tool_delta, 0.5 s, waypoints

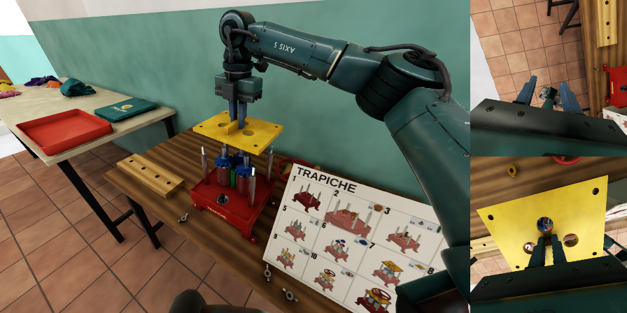R 8 208 440, 1 100 2, 83 0 -56, 14. L -402 198 131, -14 96 22, 84 -1 54, 46. Base. Head -13 36. Camera 550, 0 59 81, 100 0 0

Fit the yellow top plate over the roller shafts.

R498498531500500500487 L500499500499501500500 B500500500 E501500
